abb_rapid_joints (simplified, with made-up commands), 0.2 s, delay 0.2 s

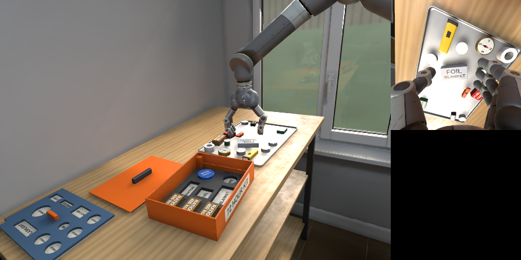R joints 24 53 26 82 -43 61 -24, 692 -82 93, -2 0 -100, 95 30 -2, 95, tips 0 -60 176, 30 58 178, 0 58 179, -30 58 178. Torso joints 859. Base. Camera 260 825 484, 57 -74 -35, -81 -58 -9
MoveAbsJ [24.3,53.3,26.2,81.6,-43.4,61.2,-24.1], v10, fine, tool0;
g_MoveTo 94.7;
Set_thumb [0.0,-59.8,175.9];
Set_index [30.3,57.6,177.8];
Set_middle [0.0,58.1,178.5];
Set_ring [-30.3,57.7,177.8];
Set_torso [859.5];
Set_base [0.0,0.0,0.0];

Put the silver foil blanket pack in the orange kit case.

MoveAbsJ [27.2,57.4,26.6,78.9,-45.0,59.0,-34.3], v100, fine, tool0;
g_MoveTo 95.2;
Set_thumb [0.0,-60.6,175.9];
Set_index [30.3,57.6,177.6];
Set_middle [0.0,58.5,178.5];
Set_ring [-30.3,57.7,177.6];
